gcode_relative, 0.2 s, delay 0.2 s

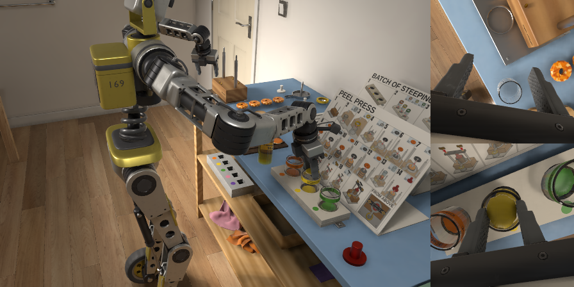R 448 -395 92, 27 -4 -96, -14 -99 0, 36. L 383 367 170, 26 32 -91, 78 -62 0, 72. Base. Camera -163 -1164 716, 31 81 -49, 93 -35 0

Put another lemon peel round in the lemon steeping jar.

T1 G91 G1 X0.0 Y0.0 Z0.0 A0.0 B0.0 C0.0 S51.9
